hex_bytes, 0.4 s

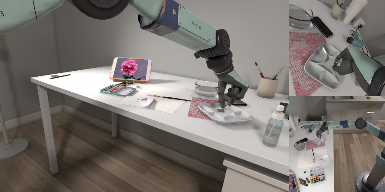R 306 226 603, 0 100 0, 94 1 33, 3, tips 15 35 124, 16 60 125, 6 45 63, -11 42 56, -22 42 51. Camera 1019, 1 33 95, 100 -4 0

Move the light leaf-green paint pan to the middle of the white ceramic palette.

7FF801841800800800FFF800800800800800800800800800800800800800800800
